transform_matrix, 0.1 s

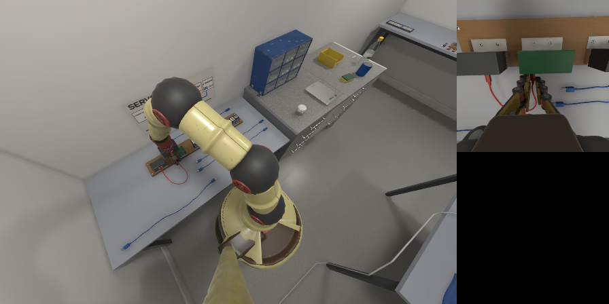R 541 202 868, 0 0 -100, 8 -100 0, 12. Base. Camera 33 159 1727, 39 -26 -88, -55 -84 0
matrix: 0.997 0.080 -0.003 0.541 0.080 -0.997 -0.005 0.202 -0.003 0.005 -1.000 0.868; gripper: 0.012
base: 0.000 0.000 0.000

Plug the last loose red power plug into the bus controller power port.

matrix: 0.997 0.081 -0.001 0.541 0.081 -0.997 -0.004 0.202 -0.001 0.004 -1.000 0.869; gripper: 0.032
